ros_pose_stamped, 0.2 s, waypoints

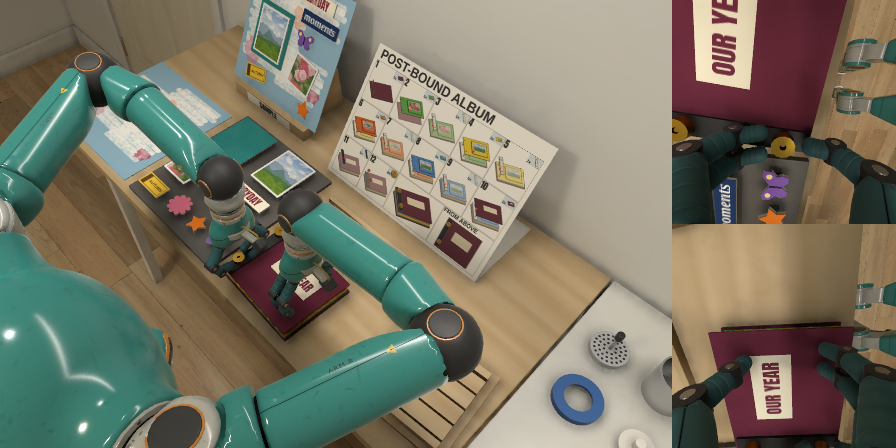R 427 -78 48, -1 1 -100, -99 12 1, 71, tips 0 -44 145, 12 45 146, -12 44 146. L 397 69 39, -1 -1 -100, -100 1 1, 32, tips 0 25 130, 12 -23 131, -12 -24 131. Base. Camera 45 -484 963, 46 41 -79, 66 -75 1
right_pose: {position: {x: 0.4270, y: -0.0779, z: 0.0480}, orientation: {x: -0.662, y: 0.749, z: 0.005, w: 0.001}}
right_gripper: {position: 0.0714}
right_thumb: {thumb_x: 0.0000, thumb_y: -0.0438, thumb_z: 0.1452}
right_index: {index_x: 0.0115, index_y: 0.0451, index_z: 0.1459}
right_middle: {middle_x: -0.0115, middle_y: 0.0443, middle_z: 0.1459}
left_pose: {position: {x: 0.3971, y: 0.0694, z: 0.0390}, orientation: {x: 0.702, y: -0.712, z: 0.000, w: 0.005}}
left_gripper: {position: 0.0319}
left_thumb: {thumb_x: 0.0000, thumb_y: 0.0255, thumb_z: 0.1299}
left_index: {index_x: 0.0115, index_y: -0.0234, index_z: 0.1312}
left_middle: {middle_x: -0.0115, middle_y: -0.0236, middle_z: 0.1305}
base: {forward: 0.0000, left: 0.0000, turn_left: 0.000}

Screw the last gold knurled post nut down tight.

right_pose: {position: {x: 0.4274, y: -0.0791, z: 0.0400}, orientation: {x: -0.662, y: 0.749, z: 0.001, w: 0.005}}
right_gripper: {position: 0.0729}
right_thumb: {thumb_x: 0.0000, thumb_y: -0.0453, thumb_z: 0.1454}
right_index: {index_x: 0.0115, index_y: 0.0446, index_z: 0.1470}
right_middle: {middle_x: -0.0115, middle_y: 0.0448, middle_z: 0.1462}
left_pose: {position: {x: 0.3977, y: 0.0685, z: 0.0392}, orientation: {x: 0.858, y: -0.514, z: 0.002, w: 0.002}}
left_gripper: {position: 0.0315}
left_thumb: {thumb_x: 0.0000, thumb_y: 0.0254, thumb_z: 0.1299}
left_index: {index_x: 0.0115, index_y: -0.0240, index_z: 0.1311}
left_middle: {middle_x: -0.0115, middle_y: -0.0242, middle_z: 0.1305}
base: {forward: 0.0001, left: 0.0001, turn_left: 0.000}
